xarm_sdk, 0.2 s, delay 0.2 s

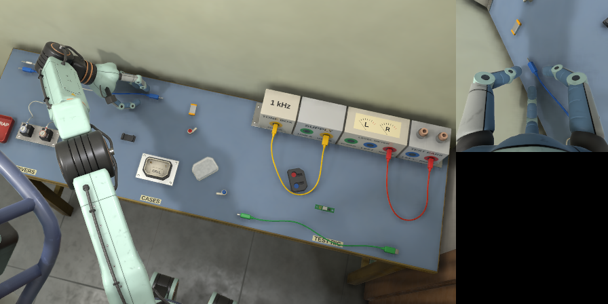R 545 302 45, 26 -67 -70, -26 65 -72, 40, tips 0 -28 146, 24 14 147, -24 14 147. Base. Camera 35 -135 1323, 31 11 -94, 34 -94 1
arm.set_servo_cartesian([544.5, 301.9, 44.9, -134.1, -0.3, -158.3])
arm.set_gripper_position(240)
arm.move_thumb(0.0, -28.0, 146.3)
arm.move_index(24.4, 14.3, 147.0)
arm.move_middle(-24.0, 13.9, 146.7)
base.move(0.0, 0.0, 0.0)

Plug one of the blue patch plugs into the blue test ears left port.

arm.set_servo_cartesian([553.4, 288.1, 35.0, -134.6, -0.3, -158.2])
arm.set_gripper_position(177)
arm.move_thumb(0.0, -24.0, 146.3)
arm.move_index(19.4, 11.3, 147.0)
arm.move_middle(-19.0, 10.9, 146.7)
base.move(0.0, 0.1, 0.0)
